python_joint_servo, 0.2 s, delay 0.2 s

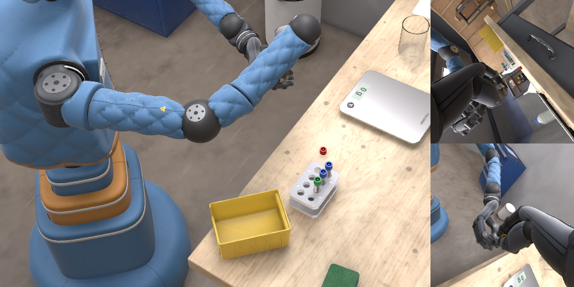R joints 98 31 -72 65 112 -85 -53, 603 -159 146, 0 -1 -100, 1 100 -1, 5, tips 17 37 123, 24 55 123, 6 61 124, -14 43 56. L joints 74 15 -83 83 29 2 -51, 617 -147 83, 85 -52 -1, 52 85 0, 0, tips 23 -51 117, 25 -65 123, 6 -34 90, -14 -67 122. Torso joints 306. Camera 314 -1375 1409, 5 62 -78, 98 -17 -7
right.servo_j([1.708, 0.544, -1.253, 1.141, 1.959, -1.485, -0.922])
right.gripper.move(0.005)
right.move_thumb(0.017, 0.037, 0.123)
right.move_index(0.024, 0.055, 0.123)
right.move_middle(0.006, 0.061, 0.124)
right.move_ring(-0.014, 0.043, 0.056)
left.servo_j([1.287, 0.263, -1.443, 1.453, 0.504, 0.038, -0.899])
left.gripper.move(0.000)
left.move_thumb(0.023, -0.051, 0.117)
left.move_index(0.025, -0.065, 0.123)
left.move_middle(0.006, -0.034, 0.090)
left.move_ring(-0.014, -0.067, 0.122)
torso.move(0.306)

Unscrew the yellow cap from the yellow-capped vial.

right.servo_j([1.719, 0.544, -1.247, 1.133, 1.959, -1.492, -0.923])
right.gripper.move(0.000)
right.move_thumb(0.017, 0.062, 0.112)
right.move_index(0.024, 0.045, 0.120)
right.move_middle(0.006, 0.040, 0.111)
right.move_ring(-0.013, 0.042, 0.056)
left.servo_j([1.277, 0.267, -1.442, 1.455, 0.499, 0.048, -0.904])
left.move_thumb(0.026, -0.067, 0.107)
left.move_index(0.024, -0.049, 0.117)
left.move_middle(0.006, -0.041, 0.099)
left.move_ring(-0.013, -0.052, 0.115)
